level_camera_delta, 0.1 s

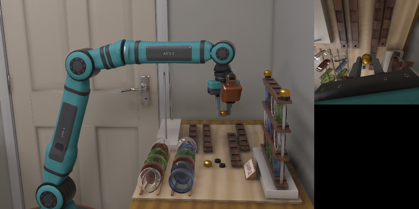R 235 393 1489, 0 100 0, 99 0 16, 29. Camera 560, -1 23 97, 100 3 0

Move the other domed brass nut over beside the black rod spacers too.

R477520419499500500471
